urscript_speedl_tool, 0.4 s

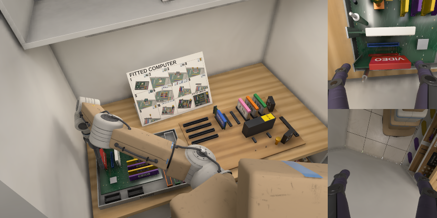R 638 626 114, 0 100 0, -53 0 85, 126, tips 0 -74 146, 0 74 147. L -372 919 604, 2 100 0, 24 -1 -97, 126, tips 0 74 146, 0 -74 147. Base. Camera 1006, -6 73 68, 100 9 0

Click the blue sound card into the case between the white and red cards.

speedl(in_tool([0.000, 0.000, 0.000, 0.00, 0.00, 0.00]), a=5) # right
rq_move(0) # right
set_thumb([0.000, 0.000, 0.000]) # right
set_index([0.000, 0.000, 0.000]) # right
speedl(in_tool([0.001, 0.000, -0.048, 0.01, -0.05, 0.00]), a=5) # left
rq_move(0) # left
set_thumb([0.000, 0.000, 0.000]) # left
set_index([0.000, 0.000, 0.000]) # left
set_base([0.000, 0.000, 0.000])
